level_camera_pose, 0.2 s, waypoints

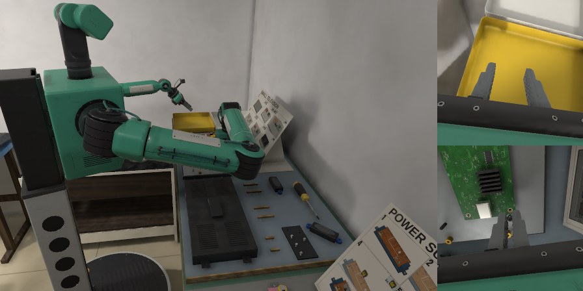R 58 605 1120, 0 100 1, 98 0 21, 8. L -163 588 1693, 69 71 17, 24 0 -97, 42. Base. Camera 684, 1 45 89, 100 -3 0
R515651530500600501598500521008 L459647673569571517524500403042 B500500500

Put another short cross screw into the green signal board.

R515652530500600501598500521000
